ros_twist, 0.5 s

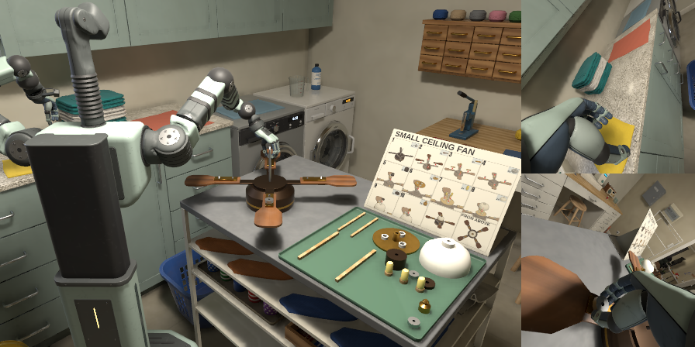R 467 -500 120, 0 0 -100, -43 -90 0, 20, tips 13 22 104, 17 55 106, 3 53 105, -10 50 102. L 425 330 283, 0 0 -100, -99 -17 0, 48, tips 13 -9 104, 17 -70 106, 4 -70 105, -10 -71 103. Base. Camera -998 -497 712, 91 2 -42, 2 -100 -1

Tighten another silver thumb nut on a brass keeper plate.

right_twist: {linear: {x: 0.000, y: 0.000, z: 0.000}, angular: {x: 0.00, y: 0.00, z: 0.00}}
right_gripper: {position: 0.031}
right_thumb: {thumb_x: -0.004, thumb_y: -0.026, thumb_z: 0.003}
right_index: {index_x: 0.000, index_y: 0.022, index_z: 0.003}
right_middle: {middle_x: 0.000, middle_y: 0.015, middle_z: 0.002}
right_ring: {ring_x: 0.000, ring_y: 0.015, ring_z: 0.000}
left_twist: {linear: {x: 0.001, y: 0.000, z: 0.000}, angular: {x: 0.00, y: 0.00, z: 0.00}}
left_gripper: {position: 0.048}
left_thumb: {thumb_x: 0.000, thumb_y: 0.000, thumb_z: 0.000}
left_index: {index_x: 0.000, index_y: 0.000, index_z: 0.000}
left_middle: {middle_x: 0.000, middle_y: 0.000, middle_z: 0.000}
left_ring: {ring_x: 0.000, ring_y: 0.000, ring_z: 0.000}
cmd_vel: {linear: {x: 0.000, y: 0.000}, angular: {z: 0.000}}
